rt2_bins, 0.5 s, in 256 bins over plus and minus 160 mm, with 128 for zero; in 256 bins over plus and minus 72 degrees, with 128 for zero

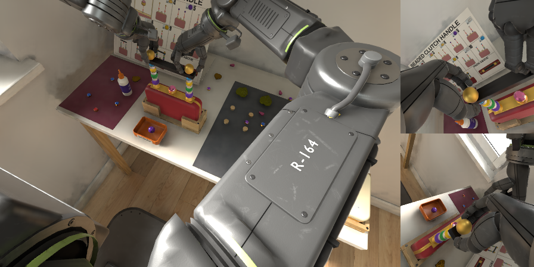R 532 -33 255, 0 0 -100, -39 92 0, 32, tips 13 17 104, 20 62 106, 5 62 105, -8 33 56, -18 32 50. L 530 89 255, 0 0 -100, -98 -19 0, 33, tips 12 -17 104, 19 -63 105, 6 -62 105, -8 -34 56, -18 -33 50. Base. Camera 149 -220 644, 47 17 -87, 41 -91 4

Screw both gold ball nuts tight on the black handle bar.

0 127 128 129 128 128 128 173 128 131 128 128 123 128 128 125 128 128 128 128 128 128 128 127 129 128 128 128 128 171 129 125 128 129 131 128 127 133 128 128 128 128 128 128 128 128 128 128
